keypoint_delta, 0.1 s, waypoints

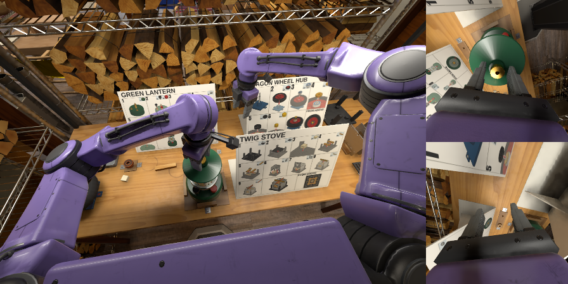R 119 493 486, 0 100 0, 53 0 -85, 58. L -36 455 230, 0 100 0, -43 0 -90, 47. Base. Camera 715, 0 84 55, 100 0 0

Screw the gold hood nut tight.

R499500500501500501501500500 L497483499503500501501499501 B500500501
